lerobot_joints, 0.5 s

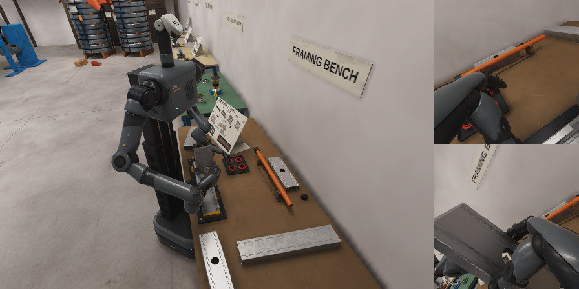R joints -6 39 -15 91 130 -85 -18, 323 -144 228, -67 74 -2, 73 67 8, 83, tips 17 -2 124, 28 98 126, 6 98 125, -17 98 121. L joints -31 19 -44 125 139 63 -94, 297 36 107, 19 -25 -95, -83 -55 -2, 96, tips 17 18 120, 30 -111 121, 6 -112 122, -18 -112 118. Torso joints 808. Base. Camera 809 -873 984, -41 71 -57, 88 47 -3
{"right_j1.pos": -5.7, "right_j2.pos": 39.2, "right_j3.pos": -14.9, "right_j4.pos": 91.2, "right_j5.pos": 130.1, "right_j6.pos": -85.2, "right_j7.pos": -18.2, "right_grip.pos": 87, "right_thumb_x.pos": 17.0, "right_thumb_y.pos": -1.7, "right_thumb_z.pos": 124.2, "right_index_x.pos": 28.3, "right_index_y.pos": 98.5, "right_index_z.pos": 125.7, "right_middle_x.pos": 5.6, "right_middle_y.pos": 97.7, "right_middle_z.pos": 124.9, "right_ring_x.pos": -17.2, "right_ring_y.pos": 98.1, "right_ring_z.pos": 121.3, "left_j1.pos": -31.2, "left_j2.pos": 19.2, "left_j3.pos": -43.6, "left_j4.pos": 124.9, "left_j5.pos": 139.4, "left_j6.pos": 63.3, "left_j7.pos": -94.3, "left_grip.pos": 100, "left_thumb_x.pos": 17.3, "left_thumb_y.pos": 18.0, "left_thumb_z.pos": 119.6, "left_index_x.pos": 29.6, "left_index_y.pos": -111.1, "left_index_z.pos": 121.1, "left_middle_x.pos": 5.6, "left_middle_y.pos": -112.3, "left_middle_z.pos": 122.2, "left_ring_x.pos": -18.5, "left_ring_y.pos": -111.9, "left_ring_z.pos": 118.1, "t1.pos": 808.4, "forward.pos": 0.0, "left.pos": 0.0, "turn_left.pos": 0.0}

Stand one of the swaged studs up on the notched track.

{"right_j1.pos": -4.4, "right_j2.pos": 34.6, "right_j3.pos": -15.2, "right_j4.pos": 79.0, "right_j5.pos": 135.9, "right_j6.pos": -91.9, "right_j7.pos": -16.9, "right_grip.pos": 71, "right_thumb_x.pos": 20.5, "right_thumb_y.pos": 43.8, "right_thumb_z.pos": 120.2, "right_index_x.pos": 27.3, "right_index_y.pos": 75.1, "right_index_z.pos": 127.6, "right_middle_x.pos": 5.6, "right_middle_y.pos": 81.2, "right_middle_z.pos": 124.1, "right_ring_x.pos": -18.1, "right_ring_y.pos": 90.5, "right_ring_z.pos": 122.0, "left_j1.pos": -31.3, "left_j2.pos": 19.2, "left_j3.pos": -43.6, "left_j4.pos": 124.9, "left_j5.pos": 139.4, "left_j6.pos": 63.3, "left_j7.pos": -94.2, "left_grip.pos": 100, "left_thumb_x.pos": 17.4, "left_thumb_y.pos": 18.3, "left_thumb_z.pos": 119.5, "left_index_x.pos": 29.6, "left_index_y.pos": -110.6, "left_index_z.pos": 121.7, "left_middle_x.pos": 5.6, "left_middle_y.pos": -111.6, "left_middle_z.pos": 122.8, "left_ring_x.pos": -18.0, "left_ring_y.pos": -112.0, "left_ring_z.pos": 118.0, "t1.pos": 808.6, "forward.pos": 0.0, "left.pos": 0.0, "turn_left.pos": 0.0}
